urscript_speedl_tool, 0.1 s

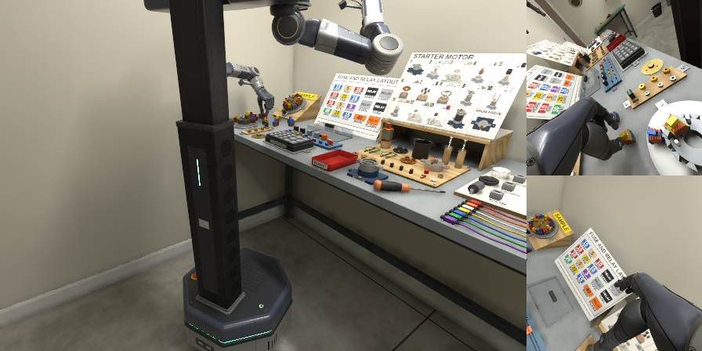R 414 30 1289, 0 100 0, 50 0 87, 96, tips 15 -12 123, 21 106 124, 4 106 125, -13 107 122, -28 104 102. L 6 344 1634, 4 100 -5, -63 7 77, 6, tips 15 -31 124, 16 -62 126, 6 -43 74, -10 -40 66, -21 -39 59. Base. Camera 1267, 0 40 91, 100 1 0

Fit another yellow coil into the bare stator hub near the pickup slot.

speedl(in_tool([0.000, 0.000, 0.000, 0.00, 0.00, 0.00]), a=5) # right
rq_move(0) # right
set_thumb([0.000, 0.000, 0.000]) # right
set_index([0.000, 0.000, 0.000]) # right
set_middle([0.000, 0.000, 0.000]) # right
set_ring([0.000, 0.000, 0.000]) # right
set_little([0.000, 0.000, 0.000]) # right
speedl(in_tool([-0.001, 0.002, 0.068, 0.00, 0.00, 0.00]), a=5) # left
rq_move(236) # left
set_thumb([0.000, 0.000, 0.000]) # left
set_index([0.000, 0.000, 0.000]) # left
set_middle([0.000, 0.000, 0.000]) # left
set_ring([0.000, 0.000, 0.000]) # left
set_little([0.000, 0.000, 0.000]) # left
set_base([0.000, 0.000, 0.00])
